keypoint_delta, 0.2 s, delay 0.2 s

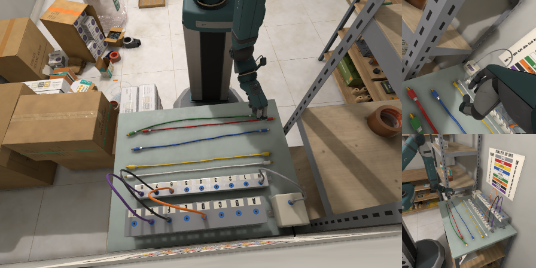R 183 708 420, 6 98 -20, 34 -21 -92, 8, tips 18 31 107, 18 64 108, 6 43 74. Base. Camera 827, -3 90 44, 100 3 0

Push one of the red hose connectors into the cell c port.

R529527514551494553542503540t500500500i500500500m500500500 B500500500
